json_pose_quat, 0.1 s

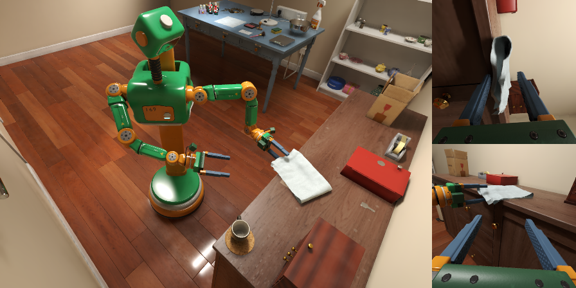R 349 302 829, 9 99 -11, 100 -9 0, 80. L 286 570 810, 82 57 -1, 2 0 100, 49. Camera 908 200 1554, -69 6 -72, 4 100 5
{"right": {"position": [0.349, 0.302, 0.829], "rotation": [0.450, -0.552, -0.500, -0.493], "gripper": 0.080}, "left": {"position": [0.286, 0.570, 0.810], "rotation": [0.323, 0.334, 0.629, 0.623], "gripper": 0.049}}

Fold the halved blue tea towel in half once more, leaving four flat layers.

{"right": {"position": [0.349, 0.302, 0.830]}, "left": {"position": [0.282, 0.569, 0.816], "rotation": [0.324, 0.334, 0.628, 0.623]}}
